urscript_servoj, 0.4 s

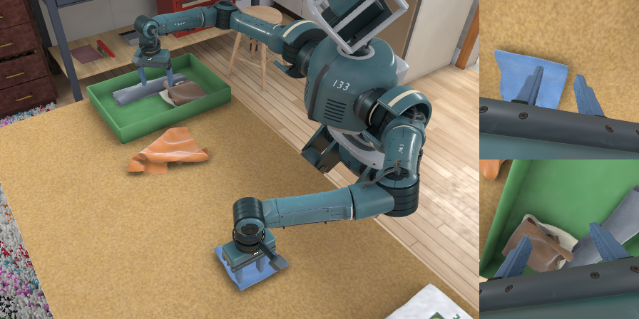R joints 94 74 -86 83 -88 100 -41, 441 -492 118, -4 3 -100, 77 -64 -5, 85. L joints 106 42 -113 72 -74 84 117, 553 304 91, -3 0 -100, 100 0 -3, 46. Torso joints 279. Base. Camera 871 787 999, -37 -62 -69, -86 51 1
servoj([1.6489, 1.2976, -1.5045, 1.4474, -1.5343, 1.7473, -0.7183]) # right
rq_move(57) # right
servoj([1.8502, 0.7334, -1.9688, 1.2637, -1.2924, 1.4696, 2.0394]) # left
rq_move(148) # left
set_torso([0.279])
set_base([0.000, 0.000, 0.0000])

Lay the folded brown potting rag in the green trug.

servoj([1.6736, 1.2709, -1.5626, 1.4031, -1.5373, 1.7023, -0.4693]) # right
set_base([0.000, 0.000, 0.0003])
